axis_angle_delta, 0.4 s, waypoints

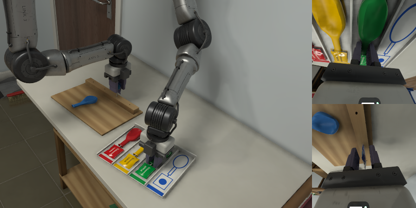R 62 57 876, 0 0 -100, -16 99 0, 30. L 413 -37 818, 0 0 -100, 97 26 0, 17. Base. Camera 861 -503 1470, -59 58 -56, 64 76 11

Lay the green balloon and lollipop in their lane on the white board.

right position: 0.0 0.0 -0.4; rotation: 0.99 -0.10 -0.04 0.2; gripper: 0.0
left position: 0.0 0.0 0.2; rotation: -0.42 -0.91 0.05 0.1; gripper: 3.0
